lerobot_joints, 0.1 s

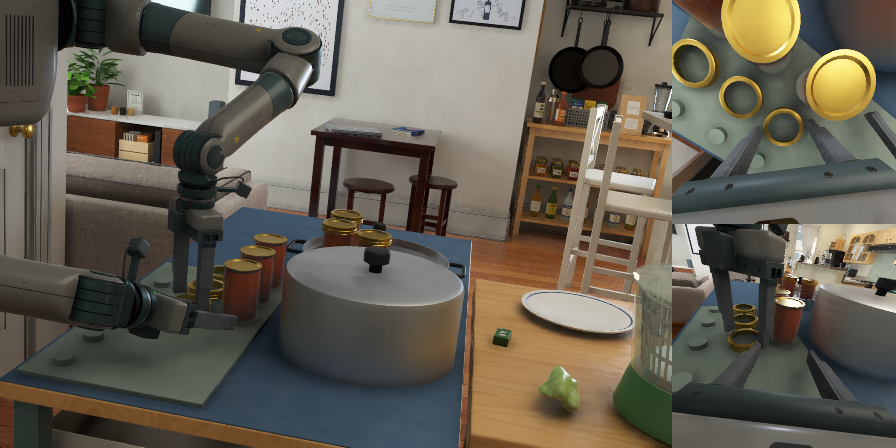R joints 48 26 -76 79 -53 39 -85, 581 83 42, -5 94 -35, 100 5 0, 86. L joints 88 31 -120 116 73 -63 158, 490 140 35, 0 0 -100, 93 -37 0, 86. Torso joints 854. Base. Camera 1390 -833 535, -51 82 -25, 83 55 10
{"right_j1.pos": 47.6, "right_j2.pos": 26.2, "right_j3.pos": -75.9, "right_j4.pos": 79.4, "right_j5.pos": -52.6, "right_j6.pos": 39.2, "right_j7.pos": -85.4, "right_grip.pos": 67, "left_j1.pos": 87.8, "left_j2.pos": 30.9, "left_j3.pos": -120.3, "left_j4.pos": 115.8, "left_j5.pos": 73.0, "left_j6.pos": -62.9, "left_j7.pos": 157.7, "left_grip.pos": 67, "t1.pos": 853.5, "forward.pos": 0.0, "left.pos": 0.0, "turn_left.pos": 0.0}

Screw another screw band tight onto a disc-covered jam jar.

{"right_j1.pos": 47.6, "right_j2.pos": 26.2, "right_j3.pos": -75.9, "right_j4.pos": 79.5, "right_j5.pos": -52.6, "right_j6.pos": 39.2, "right_j7.pos": -85.4, "right_grip.pos": 67, "left_j1.pos": 86.6, "left_j2.pos": 30.6, "left_j3.pos": -120.5, "left_j4.pos": 115.0, "left_j5.pos": 71.8, "left_j6.pos": -62.4, "left_j7.pos": 157.8, "left_grip.pos": 67, "t1.pos": 853.6, "forward.pos": 0.1, "left.pos": 0.0, "turn_left.pos": 0.0}
